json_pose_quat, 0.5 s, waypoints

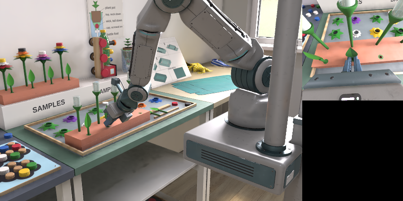R 507 228 847, 71 3 -70, 6 -100 2, 7. Base. Camera -346 907 1267, 65 -70 -30, -73 -68 -1
{"arm": {"position": [0.507, 0.228, 0.847], "rotation": [0.005, -0.922, -0.033, -0.387], "gripper": 0.007}, "base": [0.000, 0.000, 0.000]}

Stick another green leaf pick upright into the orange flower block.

{"arm": {"rotation": [0.005, -0.922, -0.033, -0.386], "gripper": 0.022}}
